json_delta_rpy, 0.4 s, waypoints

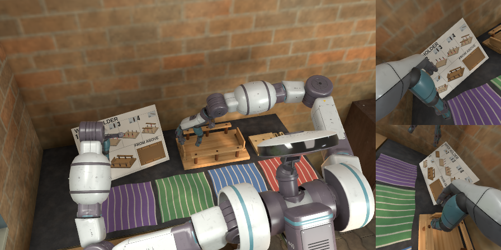R 646 223 178, -1 1 -100, 49 87 0, 52, tips 21 22 153, 30 94 155, 6 94 155. L 595 614 246, 0 0 -100, -100 0 0, 119, tips 21 14 152, 30 -130 154, 6 -130 154. Base. Camera -509 526 1261, 75 -19 -63, -25 -97 -1

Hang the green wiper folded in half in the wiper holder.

{"right": {"position": {"x": -2.0, "y": -0.2, "z": 1.0}, "rotation": {"roll": 0.0, "pitch": -0.3, "yaw": 0.0}, "thumb": {"thumb_x": 0.1, "thumb_y": 0.2, "thumb_z": 0.0}, "index": {"index_x": 0.0, "index_y": -0.4, "index_z": 0.0}, "middle": {"middle_x": 0.0, "middle_y": -0.5, "middle_z": 0.0}}, "left": {"position": {"x": -1.9, "y": -0.3, "z": 1.1}, "rotation": {"roll": 0.0, "pitch": -0.3, "yaw": 0.0}}, "base": {"forward": -108.0, "left": -3.2, "turn_left": 3.3}}
